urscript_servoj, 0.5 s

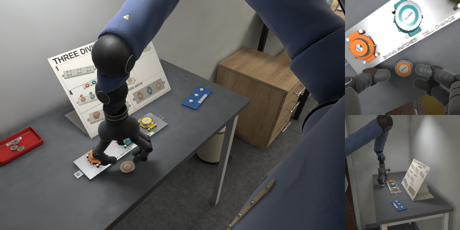R joints 122 14 -118 128 -56 13 -37, 540 30 919, 0 1 -100, -55 -83 -1, 46, tips 0 -35 159, 15 34 161, -15 33 160. Torso joints 608. Base. Camera 109 281 1511, 51 -56 -65, -74 -68 0
servoj([2.1365, 0.2528, -2.0563, 2.2319, -0.9835, 0.2347, -0.6397])
rq_move(178)
set_thumb([0.000, -0.035, 0.159])
set_index([0.015, 0.034, 0.161])
set_middle([-0.015, 0.033, 0.160])
set_torso([0.608])
set_base([0.000, 0.000, 0.0000])

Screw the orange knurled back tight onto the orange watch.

servoj([2.1335, 0.2376, -2.0915, 2.2373, -0.9512, 0.2107, -1.2143])
rq_move(179)
set_middle([-0.015, 0.034, 0.160])
set_base([0.000, 0.000, -0.0001])
